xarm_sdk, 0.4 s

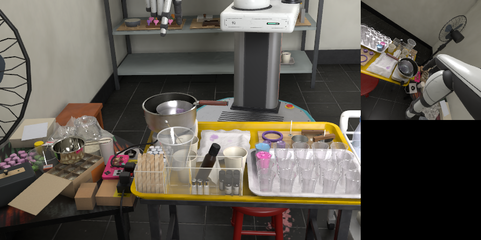R 504 -202 351, 0 0 -100, 100 0 0, 99, tips 21 -16 175, 22 148 176, 8 62 105, -14 57 94, -30 55 86. Base. Camera 1780 273 661, -84 -31 -44, -32 95 -5
arm.set_servo_cartesian([504.3, -202.5, 350.8, -179.9, 0.0, 90.0])
arm.set_gripper_position(620)
arm.move_thumb(21.4, -15.8, 175.2)
arm.move_index(21.6, 148.3, 176.0)
arm.move_middle(8.5, 61.5, 105.4)
arm.move_ring(-13.7, 56.7, 93.6)
arm.move_little(-30.3, 54.6, 85.5)
base.move(0.0, 0.0, 0.0)

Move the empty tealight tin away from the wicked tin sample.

arm.set_servo_cartesian([513.9, -173.9, 337.3, -179.9, -0.1, 87.2])
arm.set_gripper_position(499)
arm.move_thumb(21.4, -3.8, 176.3)
arm.move_index(21.6, 129.4, 177.8)
arm.move_middle(8.5, 61.5, 105.3)
arm.move_ring(-13.8, 56.7, 93.6)
arm.move_little(-29.2, 54.7, 84.8)
base.move(0.0, -0.1, 0.0)
